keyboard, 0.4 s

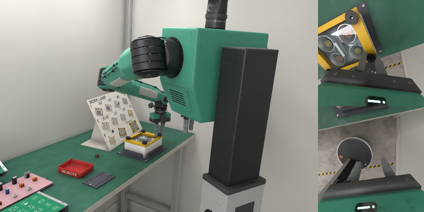R 175 455 1362, 0 100 0, 49 0 87, 56. L 32 541 1515, 0 100 0, 89 0 46, 24. Base. Camera 635, 1 24 97, 100 -6 0

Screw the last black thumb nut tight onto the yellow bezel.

L> e45 x24
